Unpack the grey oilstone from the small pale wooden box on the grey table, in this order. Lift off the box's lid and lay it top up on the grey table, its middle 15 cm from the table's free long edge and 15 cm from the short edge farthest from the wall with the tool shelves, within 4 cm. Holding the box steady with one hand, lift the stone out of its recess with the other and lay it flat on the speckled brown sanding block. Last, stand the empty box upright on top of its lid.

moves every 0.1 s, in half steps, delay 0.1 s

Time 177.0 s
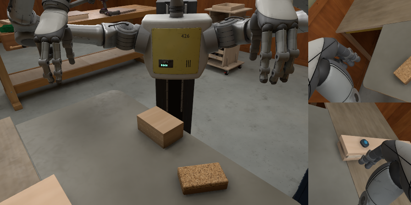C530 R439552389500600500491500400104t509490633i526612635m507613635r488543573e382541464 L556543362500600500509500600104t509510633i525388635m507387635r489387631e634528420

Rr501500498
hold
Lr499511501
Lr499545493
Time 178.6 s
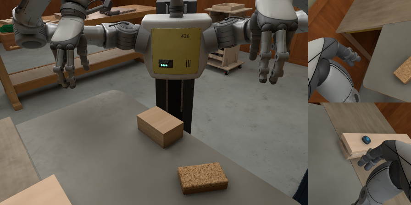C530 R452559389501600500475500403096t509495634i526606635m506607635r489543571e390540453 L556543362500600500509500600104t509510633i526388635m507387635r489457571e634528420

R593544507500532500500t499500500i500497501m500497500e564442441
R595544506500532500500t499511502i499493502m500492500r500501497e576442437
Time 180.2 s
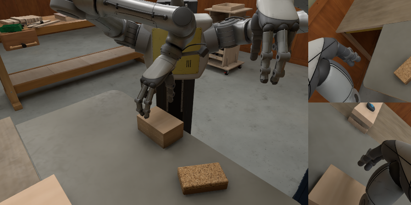C530 R502585391500600500423500436095t510496634i526607635m507607635r489543571e441511426 L556543362500600500509500600104t509510633i526388635m507387635r489457571e634528420

R501512502
R501532504
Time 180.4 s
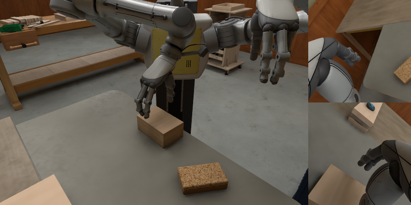C530 R502585391500600500423500436095t510496634i526607635m507607635r489543571e441512425 L556543362500600500509500600104t509510633i526388635m507387635r489457571e634528420

R501548504
R501552504
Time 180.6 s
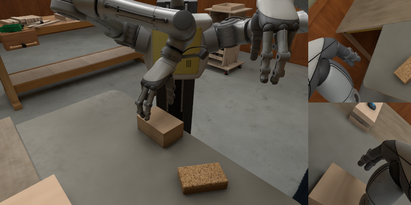C530 R502589391500600500423500436095t510496634i526607635m507607635r489543571e442515424 L556543362500600500509500600104t509510633i526388635m507387635r489457571e634528420

R499544504
R499536504 L499498504
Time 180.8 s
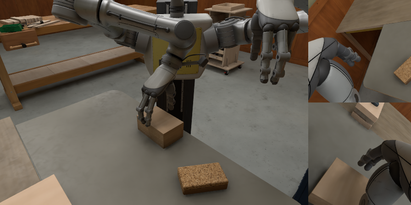C530 R502595391500600500423500436095t510496634i526607635m507607635r489543571e443517422 L556543362500600500509500600104t509510633i526388635m507387635r489457571e634528420

R501522502
hold
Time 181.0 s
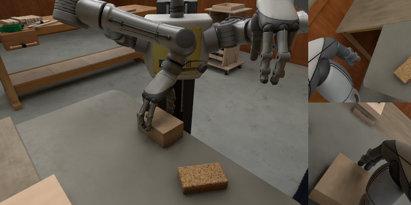C530 R502598391500600500423500436095t510496634i526607635m507607635r489543571e443518422 L556543362500600500509500600104t509510633i526388635m507387635r489457571e634528420

R499500503
hold
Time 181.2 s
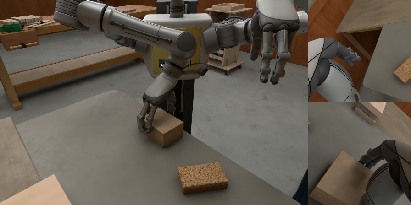C530 R503599391500600500423500436095t510496634i526607635m507607635r489543571e443519421 L556543362500600500509500600104t509510633i526388635m507387635r489457571e635528420

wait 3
R497496503
hold
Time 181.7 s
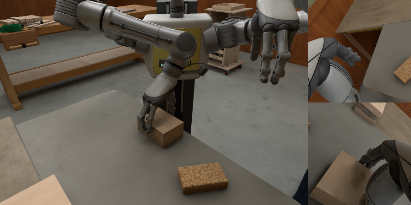C530 R503599391500600500423500436095t510496634i526607635m507607635r489543571e443519421 L556543362500600500509500600104t509510633i526388635m507387635r489457571e635528420

hold
Rt500501500
Rt501505500i500496500m500496500
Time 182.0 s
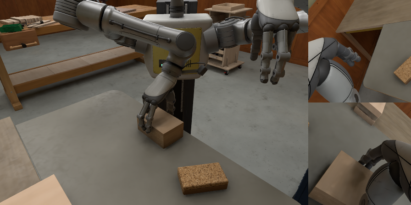C530 R502599391500600500423500436095t510496634i526607635m507607635r489543571e443519421 L556543362500600500509500600104t509510633i526388635m507387635r489457571e634528420

Rt501508500i500493500m500493500
Rt502509500i500490500m500490500
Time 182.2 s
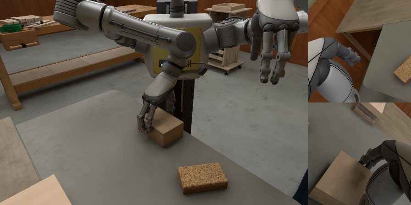C530 R502599391500600500423500436086t510501634i526602635m506603635r489543571e443519421 L556543362500600500509500600104t509510633i526388635m507387635r489457571e634528420

Ri500490500m500490500
Rt500506501i500499500m500499500
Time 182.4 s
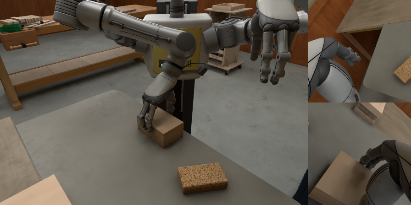C530 R502599391500600500423500436082t511501633i526599635m507599635r489543571e443519421 L556543362500600500509500600104t509510633i526388635m507387635r489457571e634528420

Rt501516501i499497501m500497500r500500498
Rt501525500i499492501m500493500r500500497
